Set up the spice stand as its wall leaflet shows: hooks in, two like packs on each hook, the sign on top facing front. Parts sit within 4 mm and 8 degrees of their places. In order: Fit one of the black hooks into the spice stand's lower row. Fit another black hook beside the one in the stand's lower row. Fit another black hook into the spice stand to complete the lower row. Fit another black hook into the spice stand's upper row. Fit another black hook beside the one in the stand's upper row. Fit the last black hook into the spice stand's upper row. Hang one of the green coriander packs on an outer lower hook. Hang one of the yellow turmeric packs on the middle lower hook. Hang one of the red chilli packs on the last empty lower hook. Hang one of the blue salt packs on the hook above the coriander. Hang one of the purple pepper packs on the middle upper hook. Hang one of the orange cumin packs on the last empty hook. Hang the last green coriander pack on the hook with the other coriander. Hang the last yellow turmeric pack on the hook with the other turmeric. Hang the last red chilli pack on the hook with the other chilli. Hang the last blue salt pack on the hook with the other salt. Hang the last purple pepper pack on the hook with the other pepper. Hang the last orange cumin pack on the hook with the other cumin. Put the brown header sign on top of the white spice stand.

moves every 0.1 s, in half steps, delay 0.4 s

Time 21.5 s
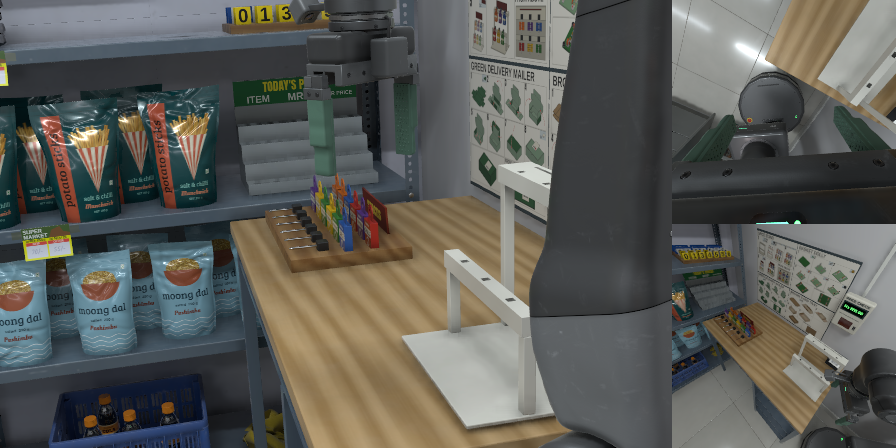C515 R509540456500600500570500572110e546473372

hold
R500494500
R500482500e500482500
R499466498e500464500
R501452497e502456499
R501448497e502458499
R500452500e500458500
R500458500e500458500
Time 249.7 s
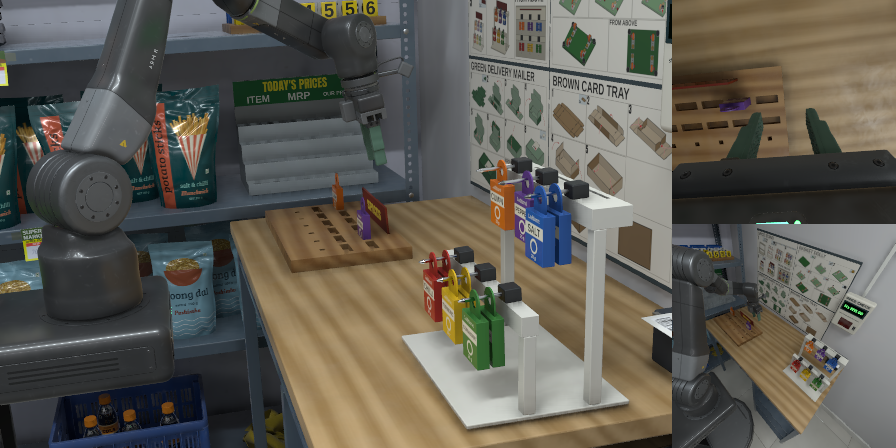C515 R519575633517598503520500402047e443470588

R491542528
R495522509
R497506499
hold
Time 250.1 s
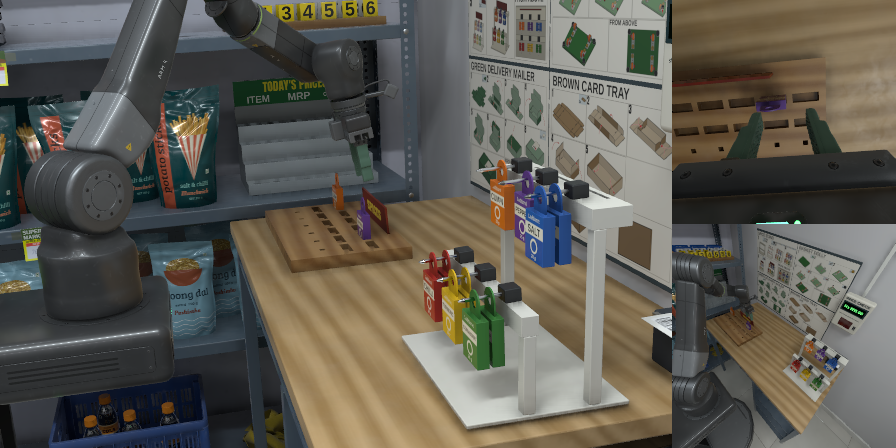C515 R513588653517598503520500402047e445478602

hold
R499498498
hold
R500498496
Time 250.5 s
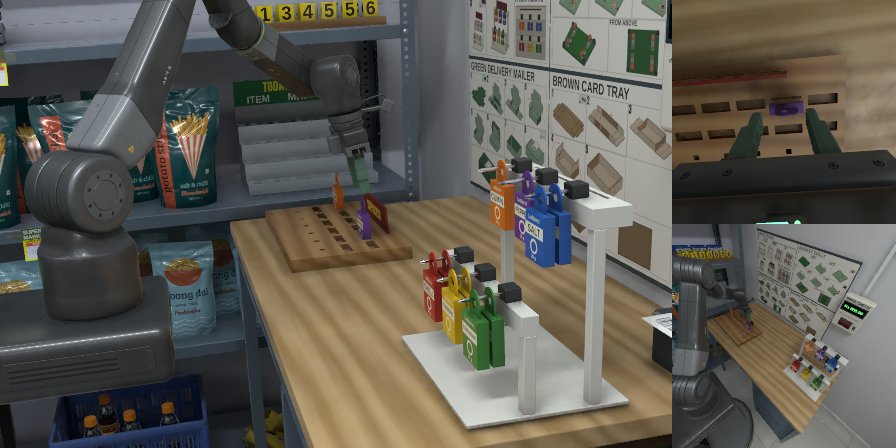C515 R512594657517598504520500402047e446481606

R499498494
hold
hold
hold
R499510498
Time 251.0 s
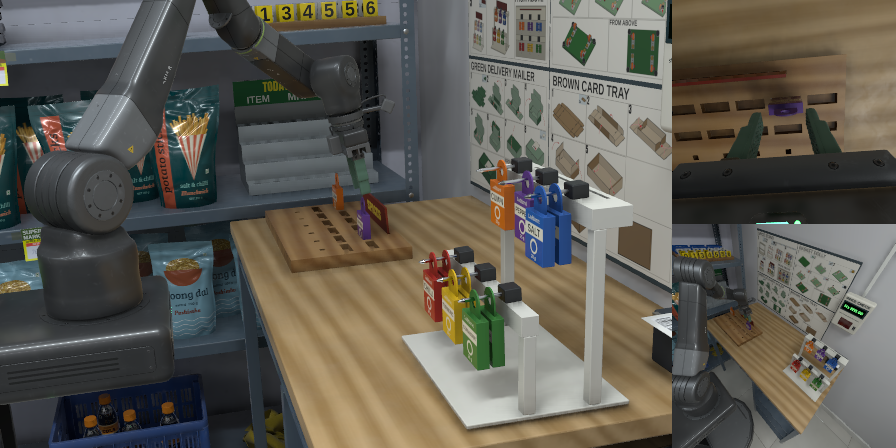C515 R512594657517598504520500402047e446481606

R498522496
R498534496
R499538498
R499534498
R498524496
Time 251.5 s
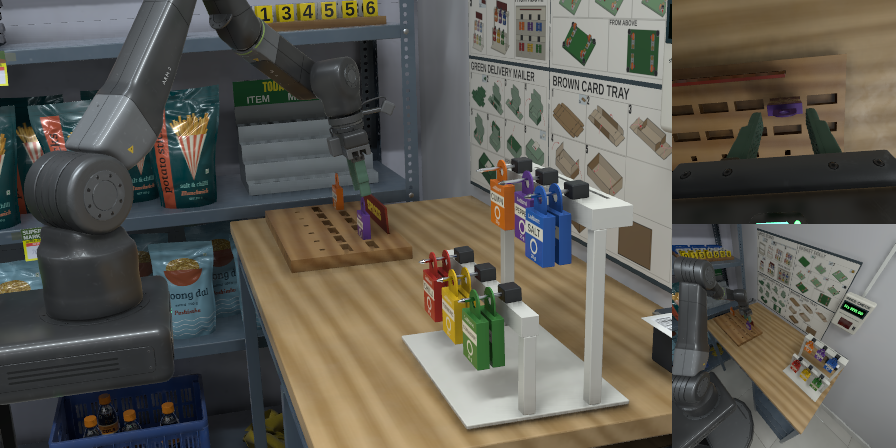C515 R512596656517598504520500402047e446481606

R499510498500502500500
hold
R497498499500500500500
R497498497500500500460
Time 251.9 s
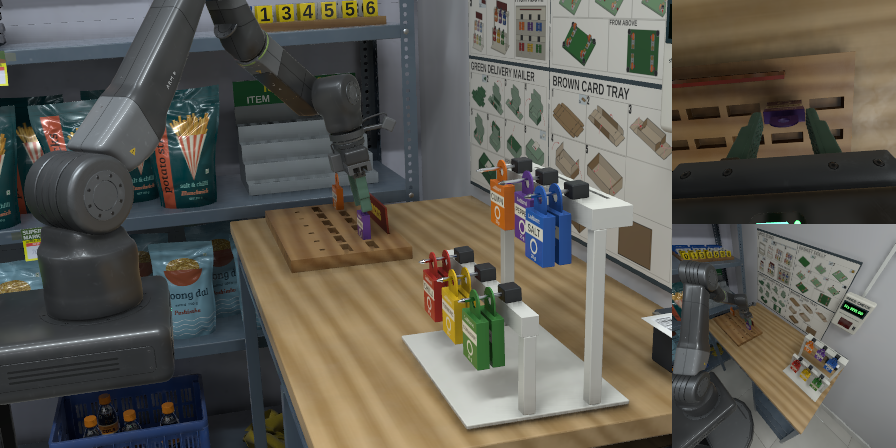C515 R512604656517598503520500402047e449485609

R498498496500500500460
R499498498500500500460
R499498498500500500460
R499498498502500499490
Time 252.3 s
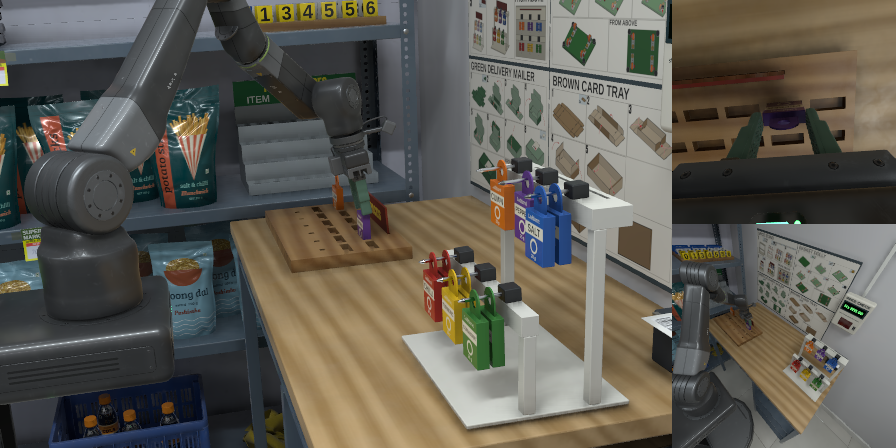C515 R512604656517598503520500402047e449486610

R499498498502500499490
R499498498500500500490
hold
hold
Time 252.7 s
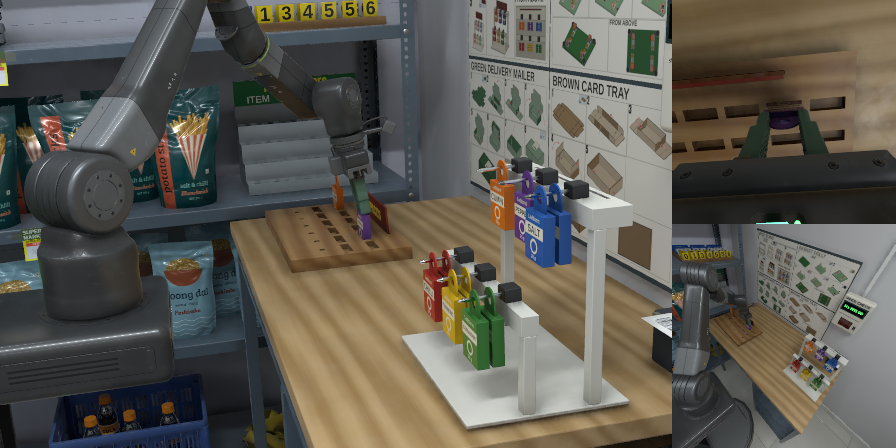C515 R512604656517598503520500402031e449486610

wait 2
R497478497
R498458496
R498450492
R499454483
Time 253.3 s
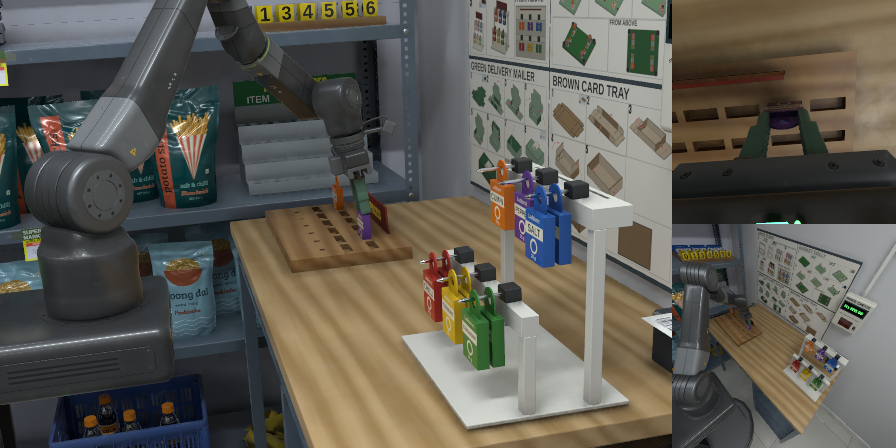C515 R512604656517598503520500402030e449486610

R502450457
R505444429
R506446409
R507454400
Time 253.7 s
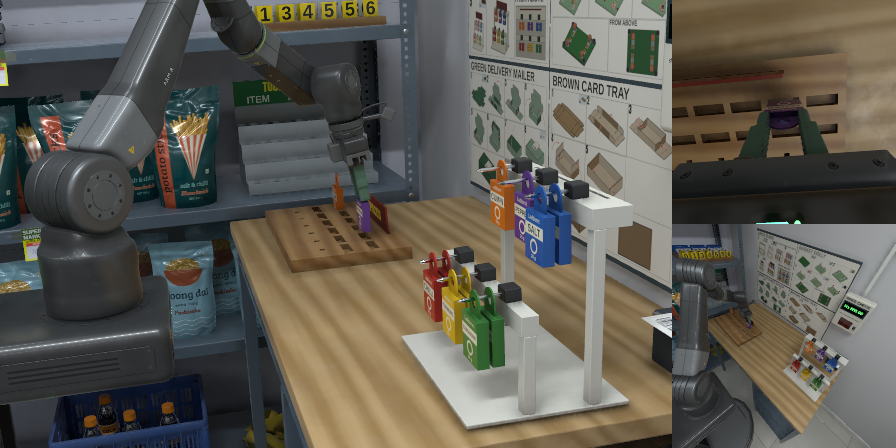C515 R512596656517598503520500402030e447482607

R509462395
R510468392
R509472390
R510472392
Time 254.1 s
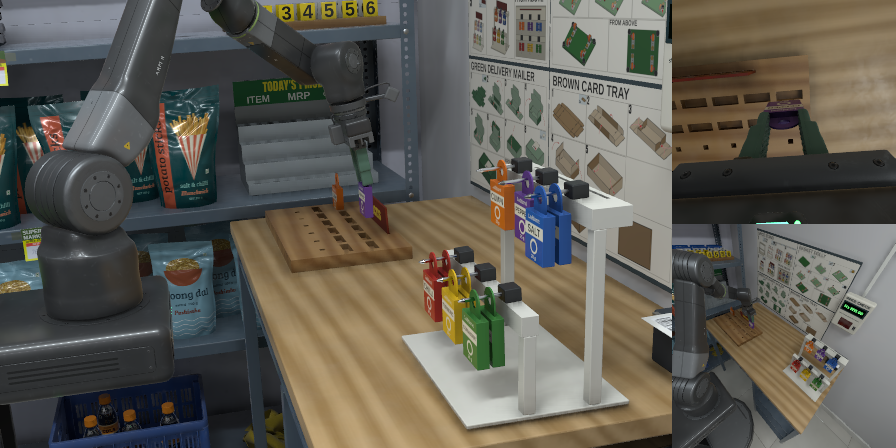C515 R514585640517598504520500402030e444474595

R510474392
R512476391
R513478390
R513480390
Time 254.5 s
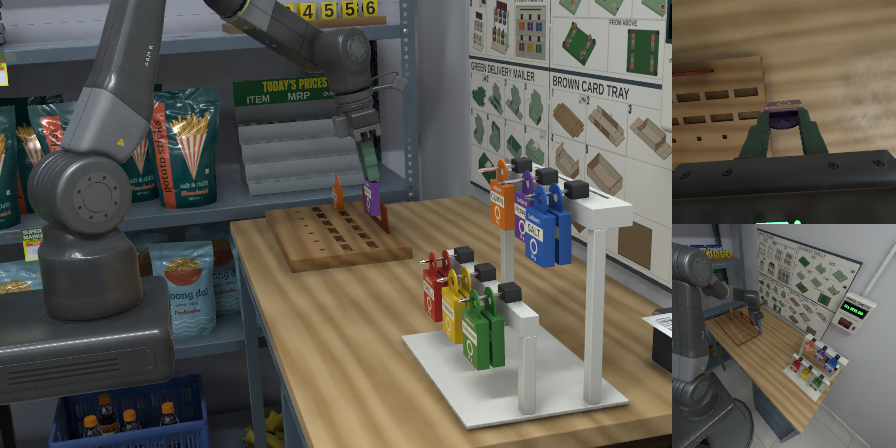C515 R516579616517598504520500402030e441467581

R513480390
R514480392
R514482392
R516482391
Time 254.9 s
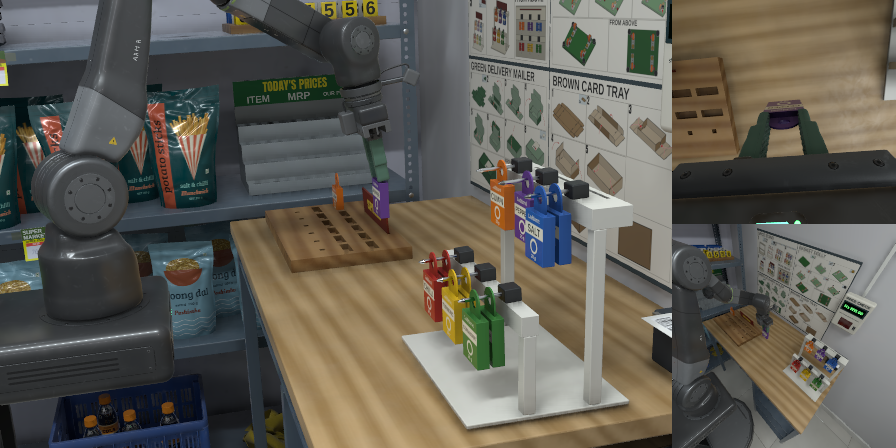C515 R519574593517598504520500402030e438462569

R519482392500502500500
R520484391
R521486393
R523486392
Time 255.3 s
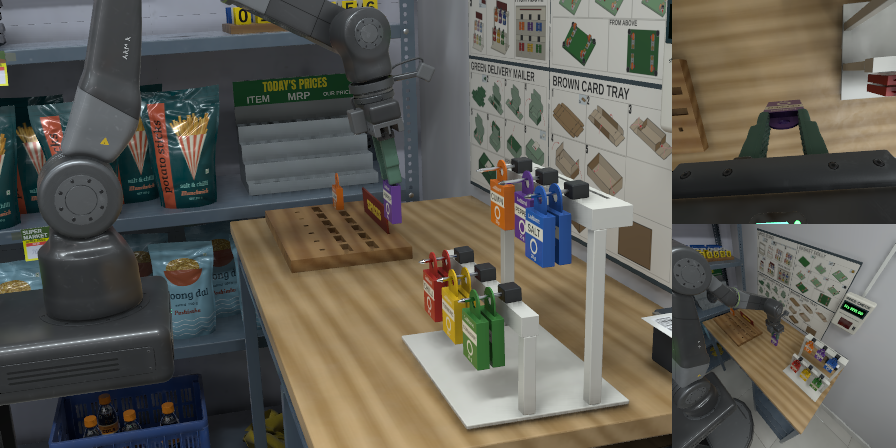C515 R522570569517598504520500402030e436461560

R526486393
R527486395
R531486395
R537488399
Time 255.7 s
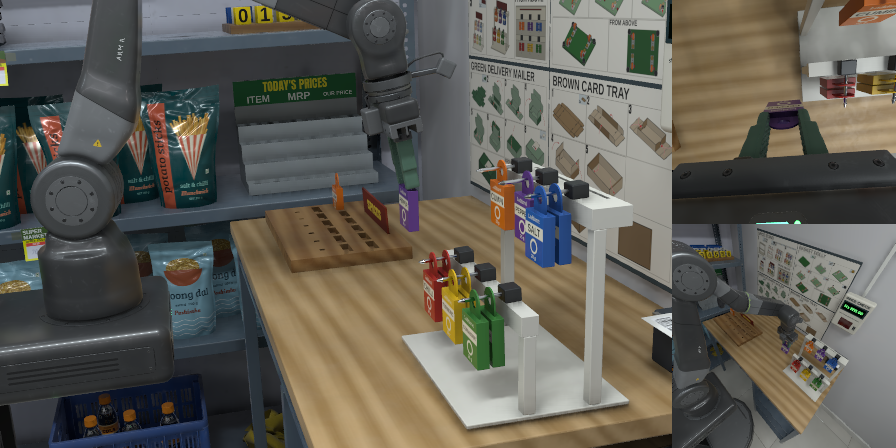C515 R527567545517598504519501402030e438461553

R547490406
R555490418
R552492445
R543496474
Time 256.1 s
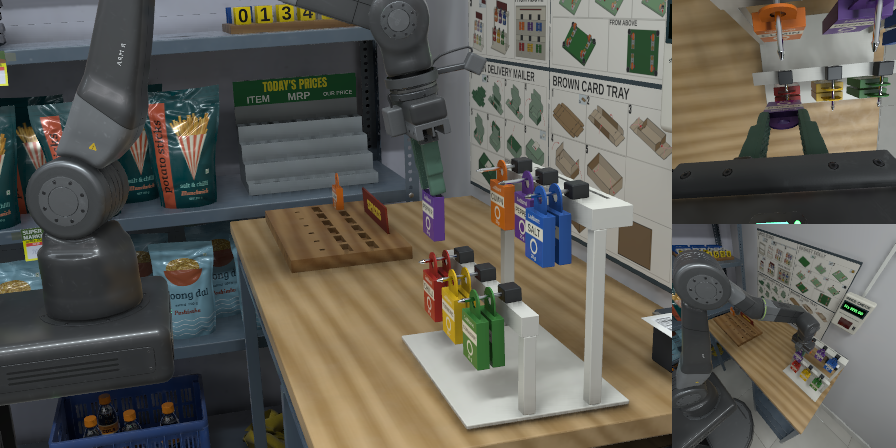C515 R534564522517598504519501402030e445463545

R525496493
hold
hold
hold
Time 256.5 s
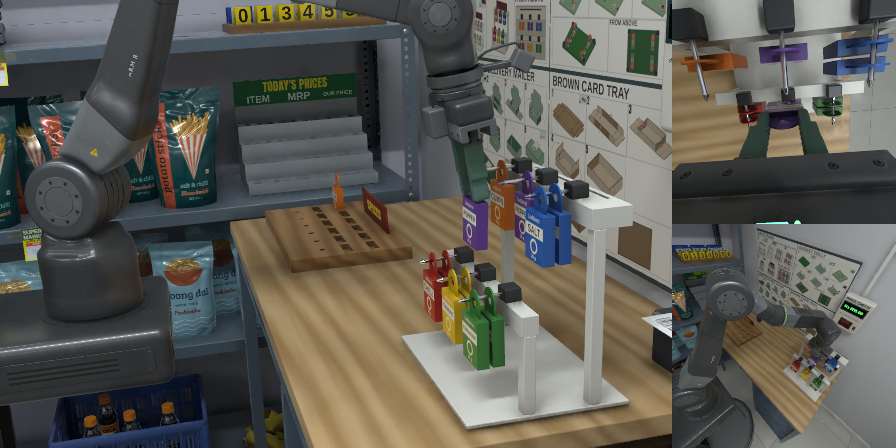C515 R546563506516599504519501402030e456469538

hold
hold
R497498503
R495498504
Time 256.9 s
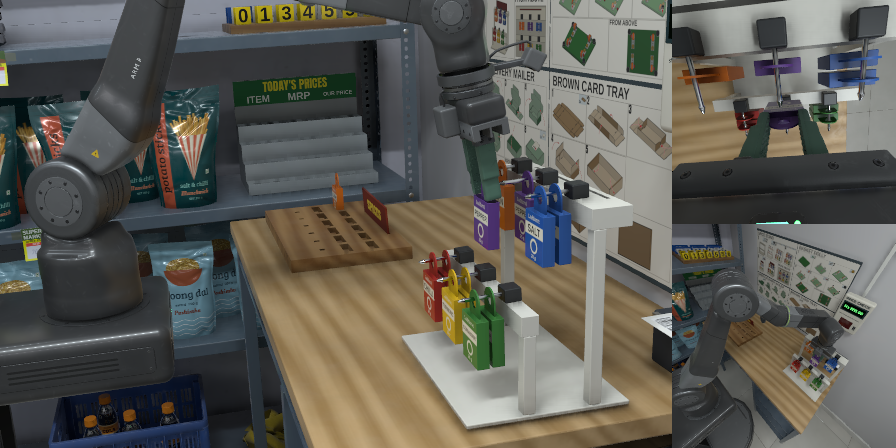C515 R548562506517598504519500402030e458470537

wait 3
R511498506498502501500
R524498509498504501500
R531498510
R532498507
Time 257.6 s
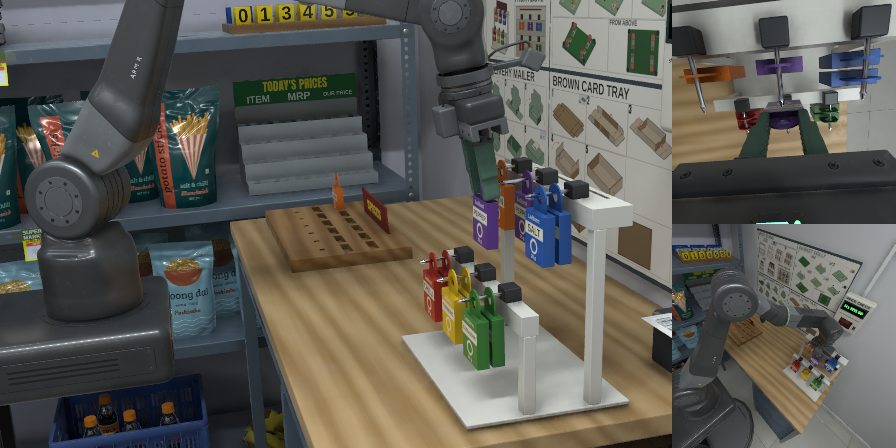C515 R548562506517598504519500402030e458470538

R527500505
R518504505
hold
hold
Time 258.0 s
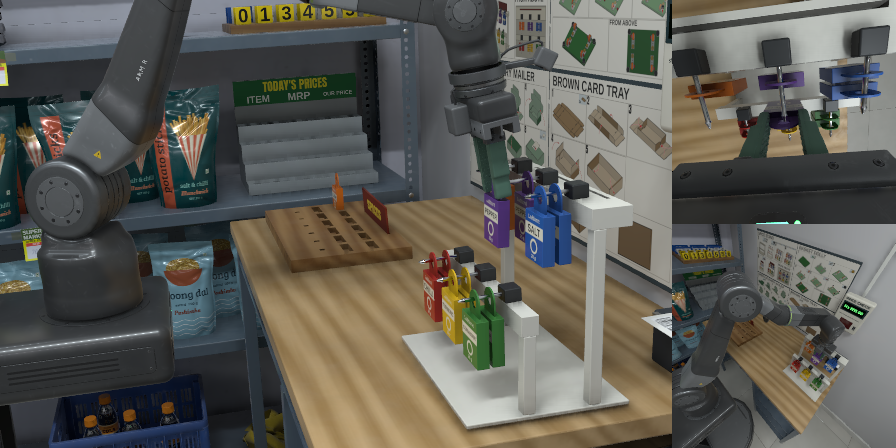C515 R553562508516599503517500401030e462472538

hold
hold
R499498503500500500517
hold
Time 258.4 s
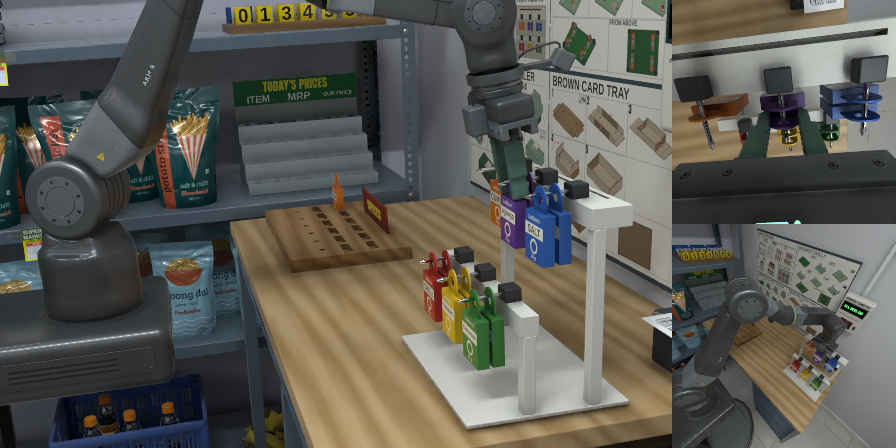C515 R557563508516599503517500401030e465475538

hold
hold
hold
hold
R496478500
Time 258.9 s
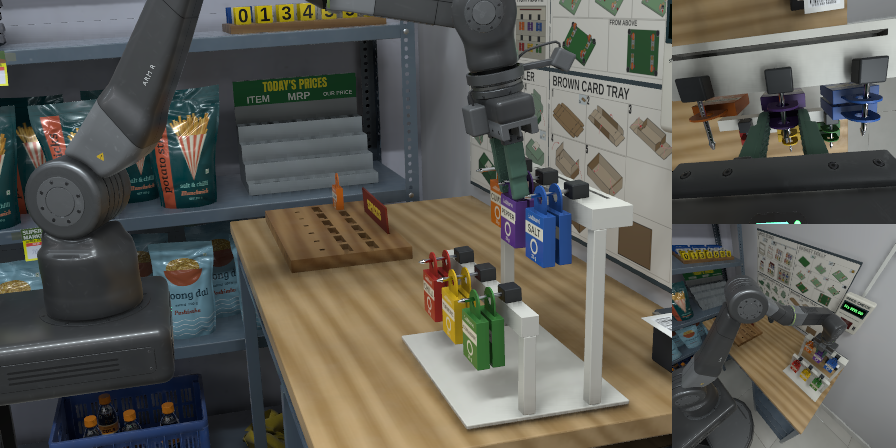C515 R557563508516599503517500401033e465475538

R494460501
R491454504
R490460511
R486464533
R478466558
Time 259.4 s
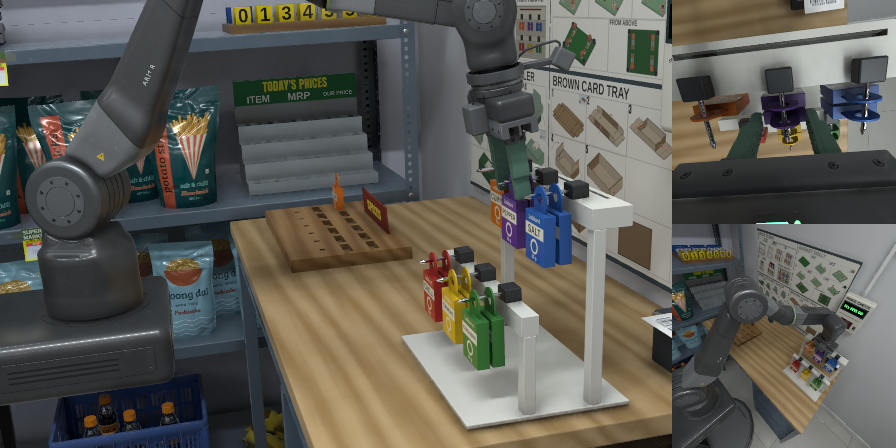C515 R557562508516599503517500401047e465474538

R471472581
R470480597
R469490605
R467496605
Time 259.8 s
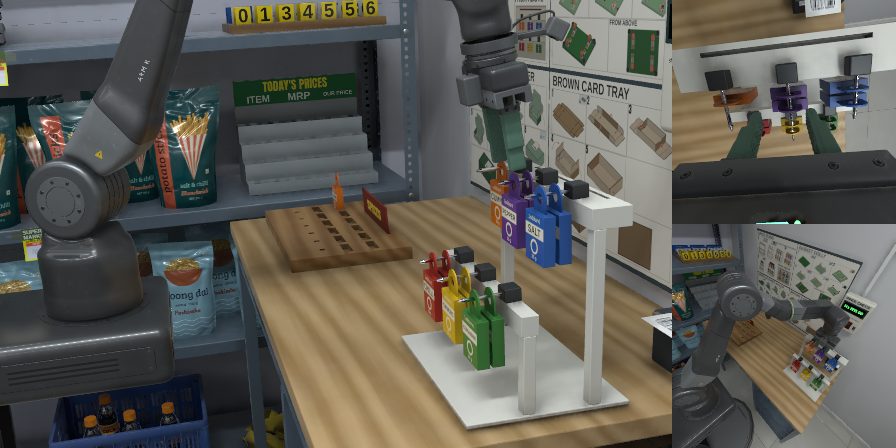C515 R555553511516599503517500401047e461472540

R469500605
R469502605
R469504605
R469506605
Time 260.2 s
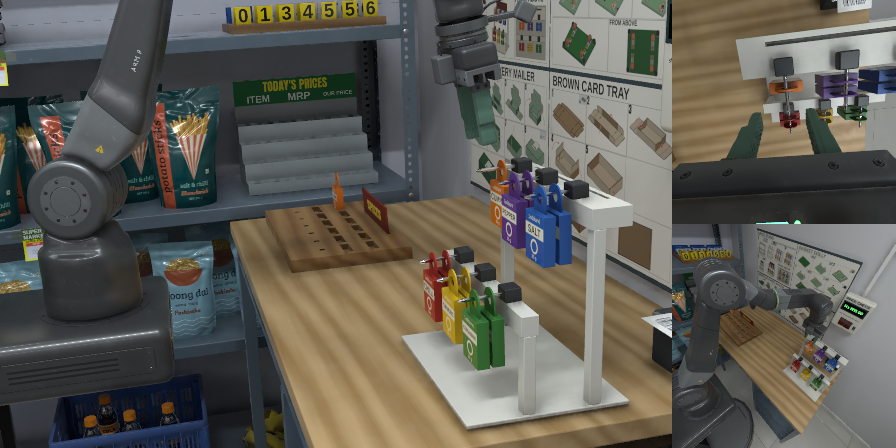C515 R549549531517599502517499401047e452466548

R469508605
R470508602500498500500
R470510602
R470512602
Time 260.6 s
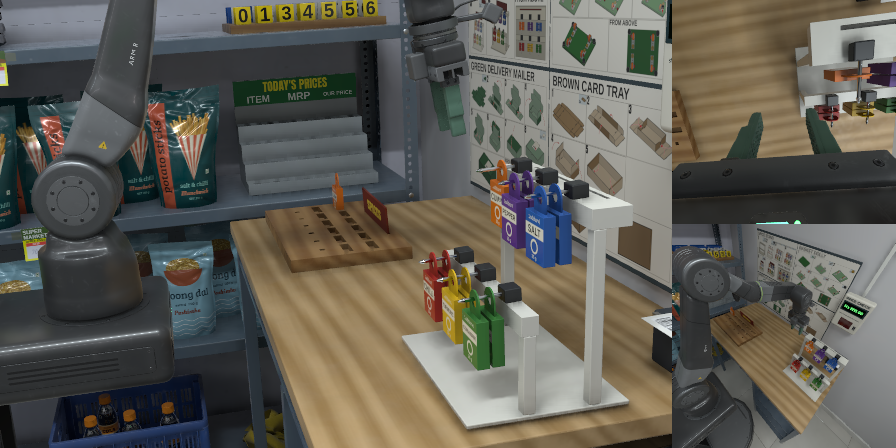C515 R543549554517599502517499401047e445463556

R471512604
R471512604
R470514602
R472516601502498499500
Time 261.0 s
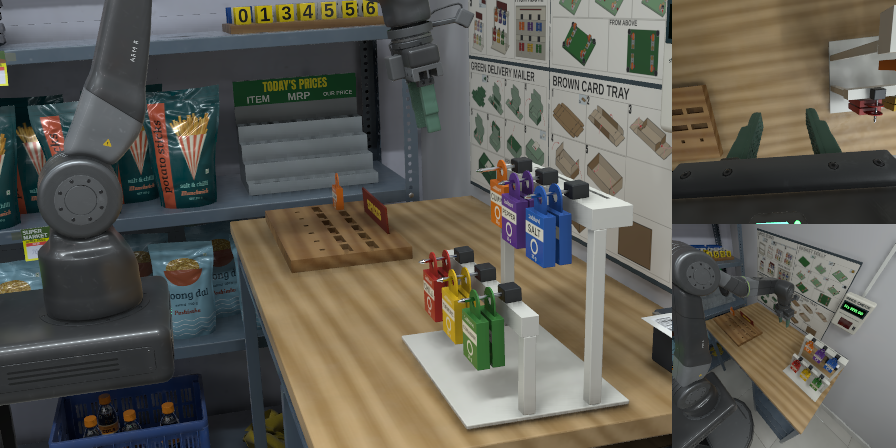C515 R537552577517599502518499402047e441462562

R472516601
R470516602
R470516602
R471518599
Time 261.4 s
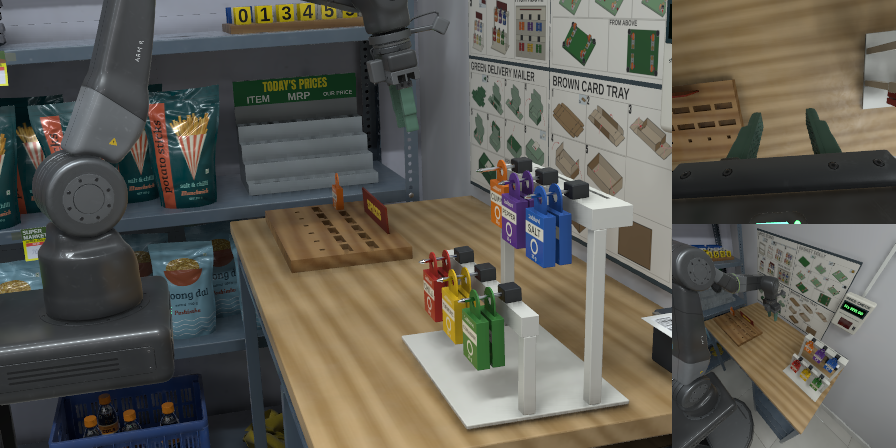C515 R531555600517599502518499402047e440463570

R471518599
R471520599
R472520601
R474522600
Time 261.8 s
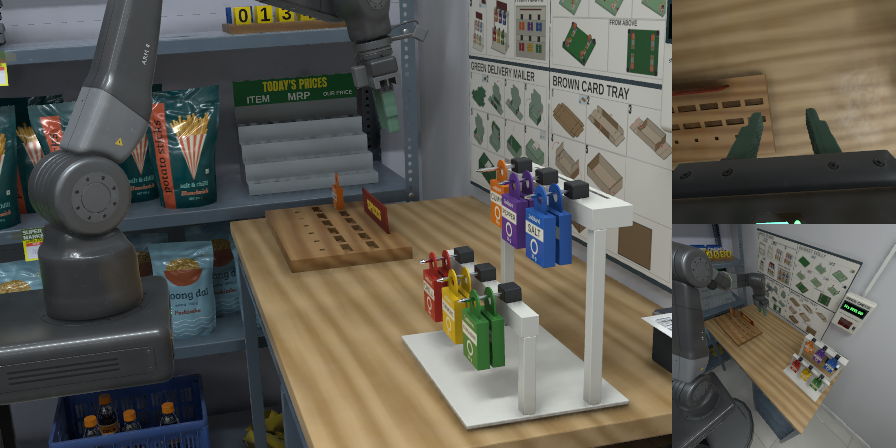C515 R525559623517599502518499402047e440466580

R473522598502498499500
R470524597
R470524597
R473526598
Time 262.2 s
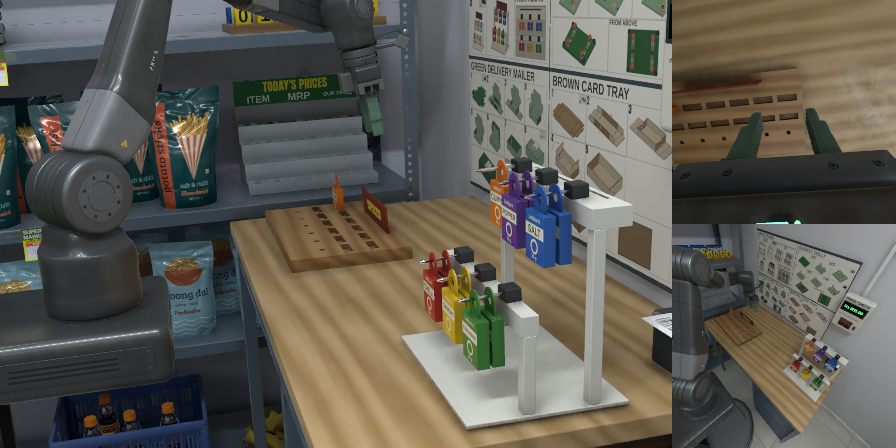C515 R519563646517599502518499402047e441471591

R475526598
R474528596
R472530597
R472534597
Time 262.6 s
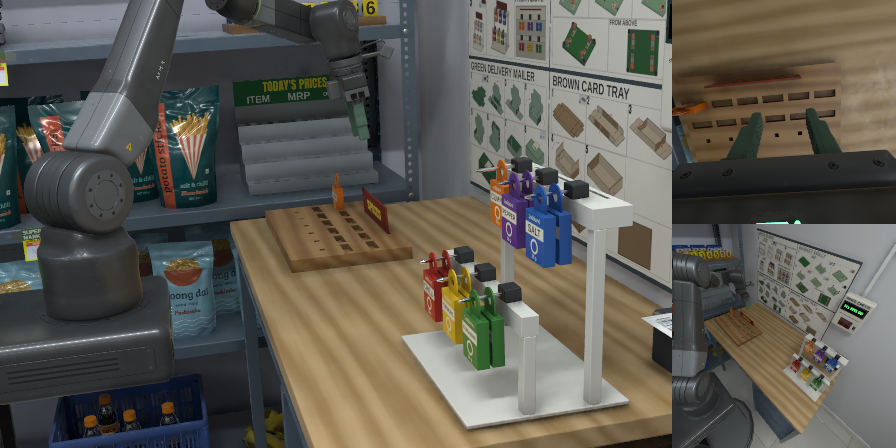C515 R513569668517599502519499402047e442479605

R473536594
R474540591
R476548586
R479554578502498499500
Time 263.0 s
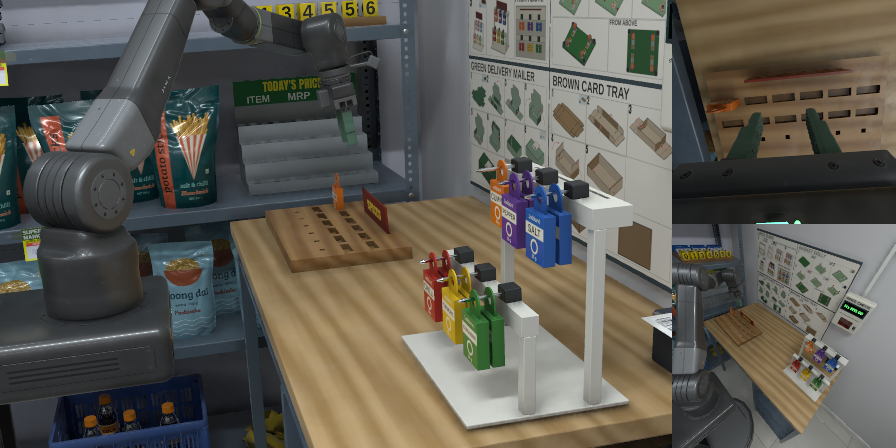C515 R507576690517599502519499402047e442490620

R484550556
R490538531
R496518511
R498504501
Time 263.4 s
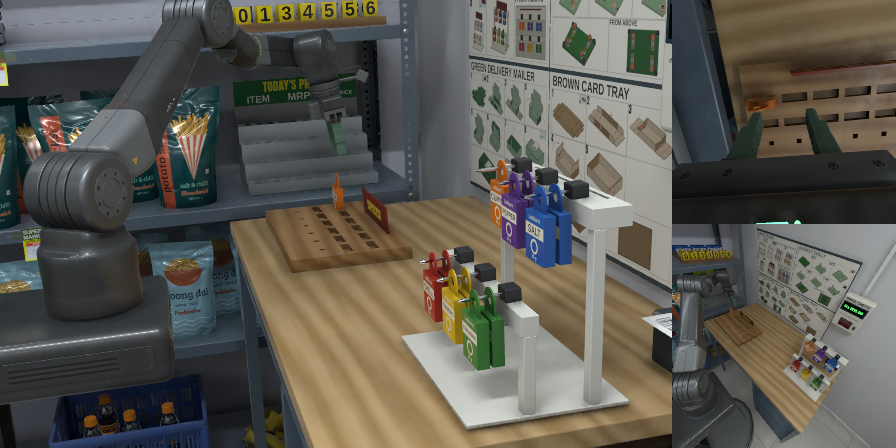C515 R501585711517599502519499402047e441508634

hold
hold
R498498496
hold
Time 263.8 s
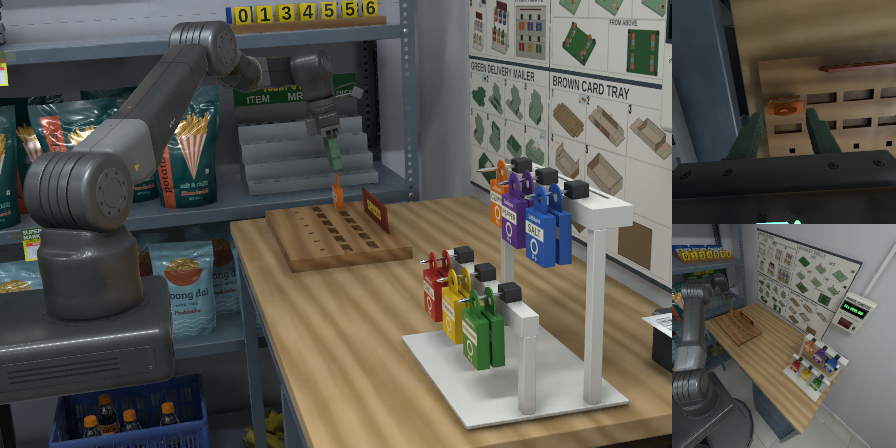C515 R499594720517598503520499402047e441519641

R498504496
R500514496
R500526496
R500536496
R498538496
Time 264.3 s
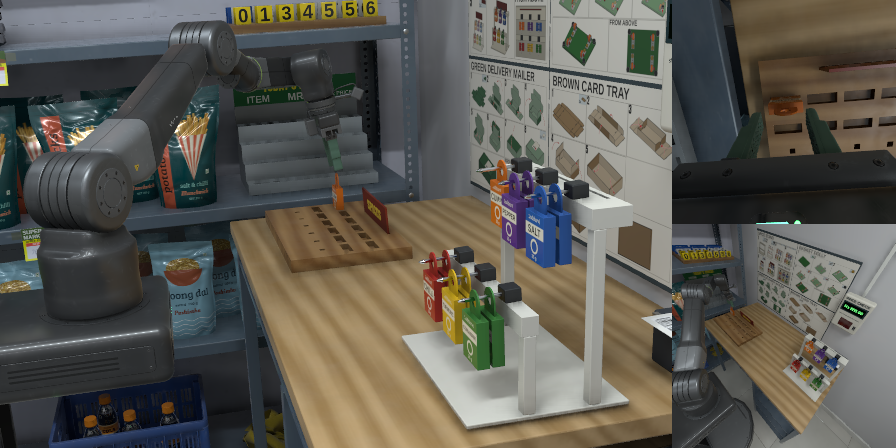C515 R499594720517598503520500402047e441519640

R498530496
R498514496
R498504496
hold
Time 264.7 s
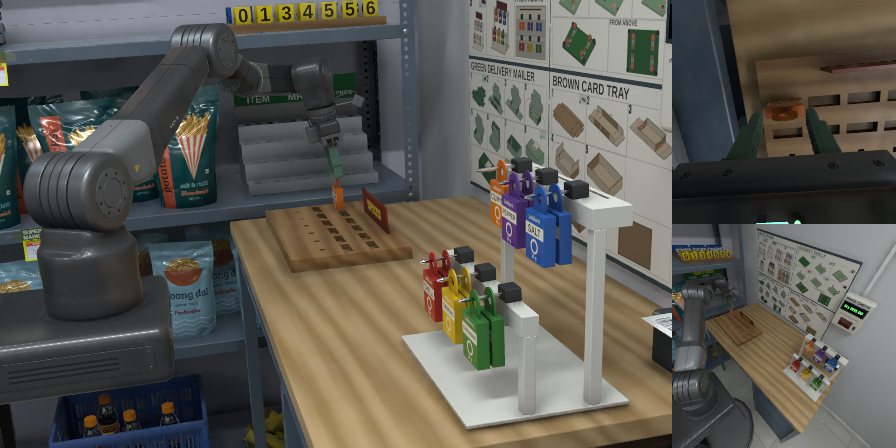C515 R500600719517598503520500402047e441520641

hold
R499498498500500500460
R499498498500500500460
R499498498500500500460
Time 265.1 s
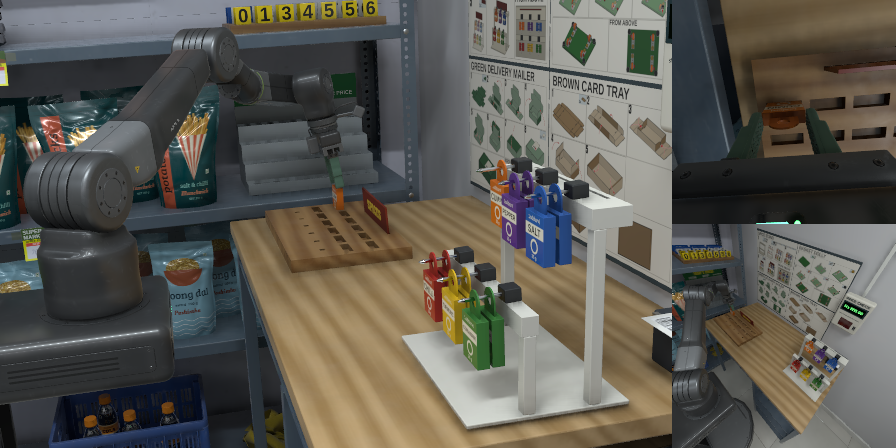C515 R500604719517598503520500402047e442522642

hold
R497496497502500499464
hold
hold
R499498498
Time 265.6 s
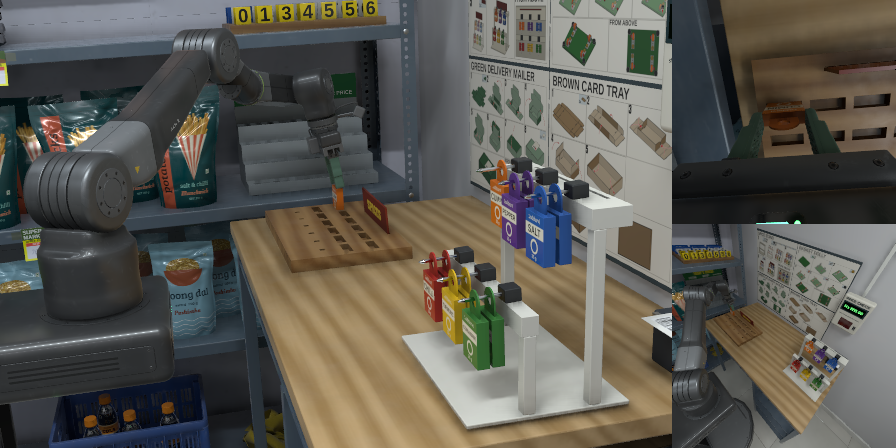C515 R500605719517598503520500402035e442522642

hold
hold
hold
hold
hold
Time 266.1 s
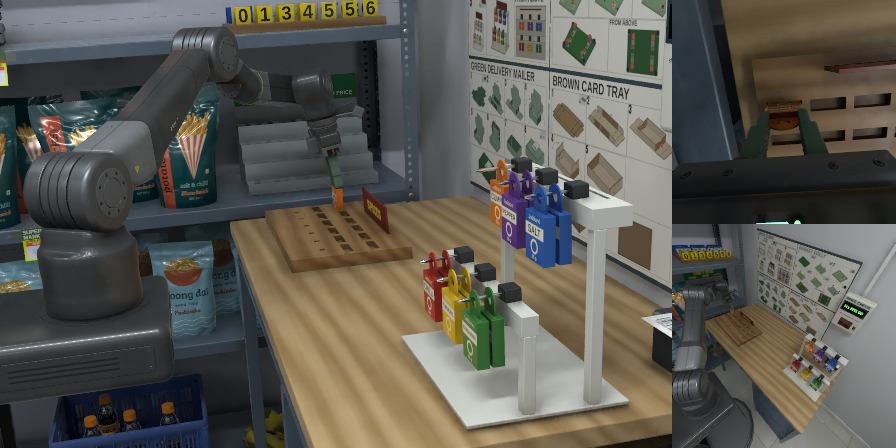C515 R500604719517598504520500402030e442521642

hold
R499496494
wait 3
R498478496
R498460496
R498454492
R499458483
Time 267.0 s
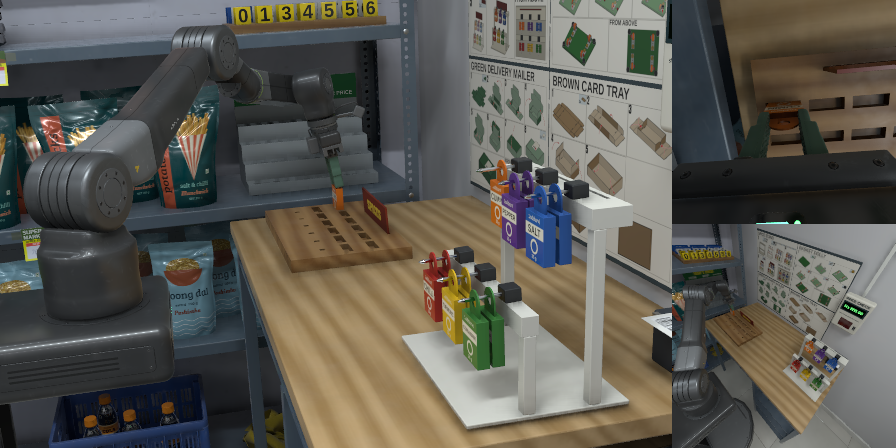C515 R500604719517598504520500402030e442521641

R503454459
R507450433
R508450413
R508458402498502501500
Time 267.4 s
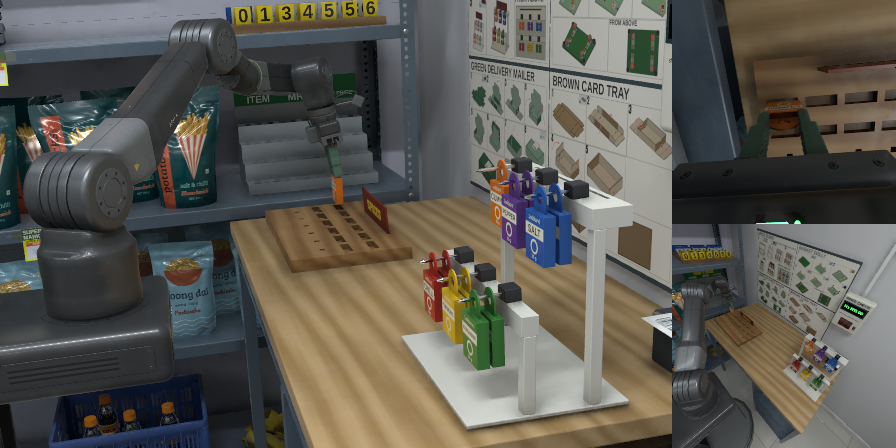C515 R500597718518598504520500402030e441518640

R509466395
R511470394
R511472394
R511474394
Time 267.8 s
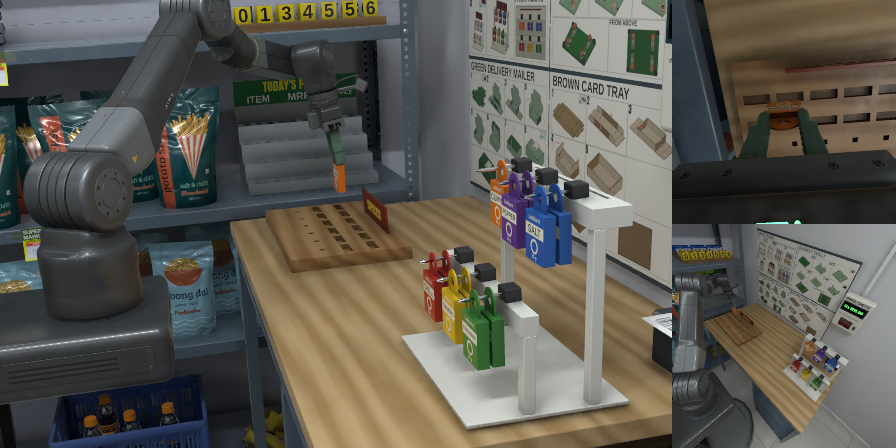C515 R502587703518598504520501402030e441502630

R511476394
R512476393
R512478393
R512480393
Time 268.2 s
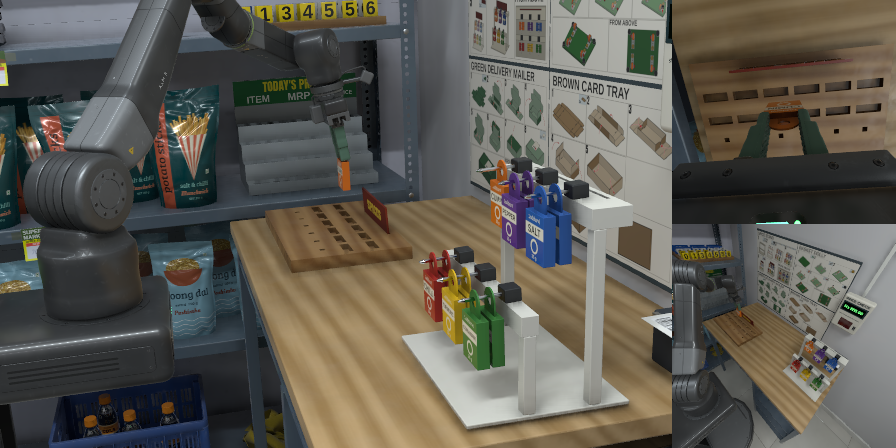C515 R504581680517598504519500402030e440486615

R512482393
R514482392
R514482392
R514484392
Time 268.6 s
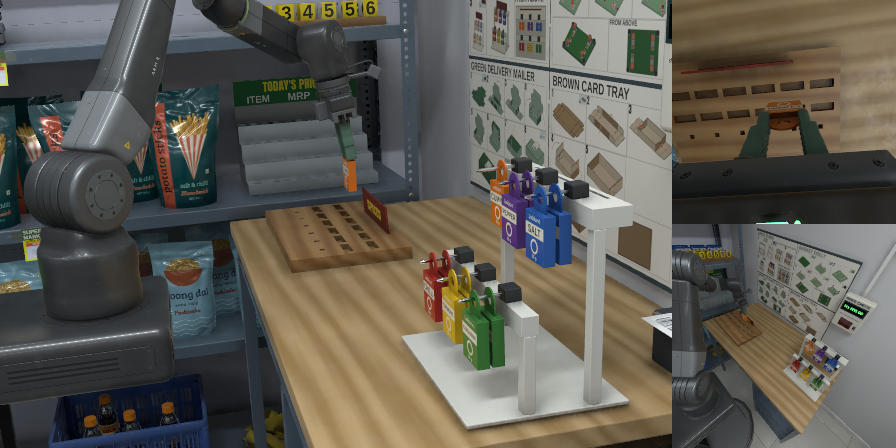C515 R507577657517598504519500402030e439475601

R514484392
R514484392
R516486391
R517486393
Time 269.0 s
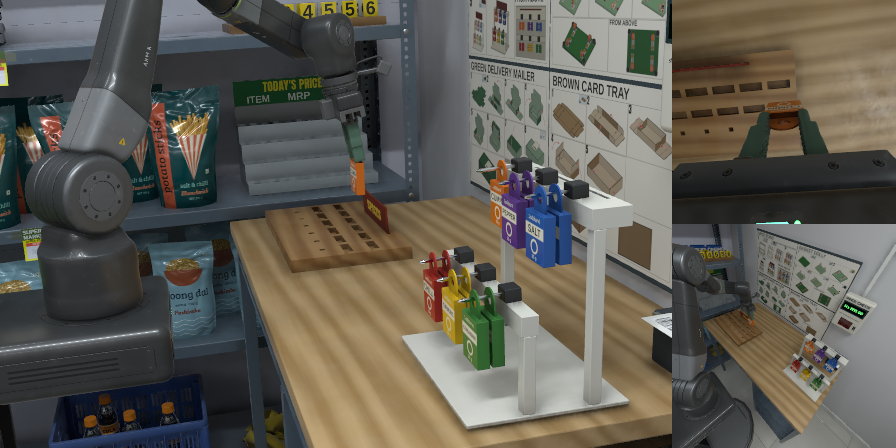C515 R510573633517598504519500402030e437467587

R518486395
R518486395
R519488392
R519488394
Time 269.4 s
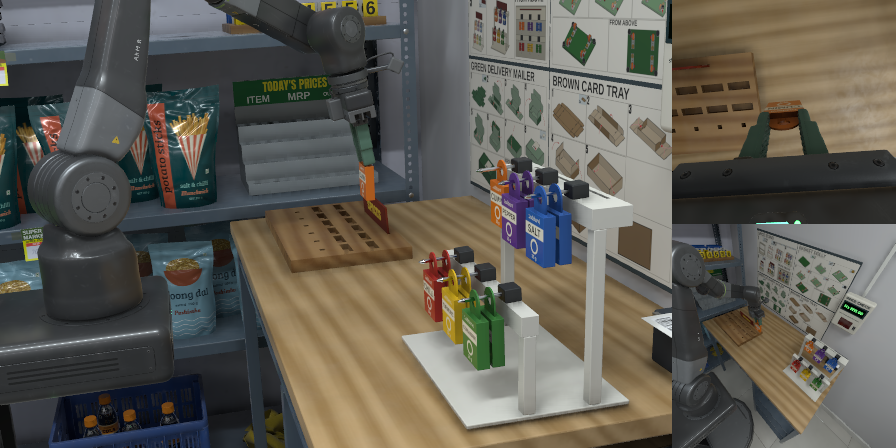C515 R514570610517598504519500402030e435463575

R519488394500502500500
R521488393
R524488394
R525488396
